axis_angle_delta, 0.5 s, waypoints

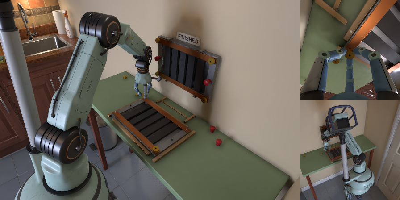R 463 217 58, 0 0 -100, -100 -9 0, 20, tips 0 -18 146, 15 9 147, -17 9 147. Base. Camera -67 -503 677, 50 63 -59, 78 -63 -2

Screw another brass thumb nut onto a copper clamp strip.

position: 0.0 -0.1 -1.2; rotation: -0.51 -0.17 0.84 0.1; gripper: 0.5; thumb: 0.0 1.0 -0.5; index: -1.5 -0.7 -0.7; middle: 1.6 -0.7 -0.8
base: 0.0 0.0 0.0
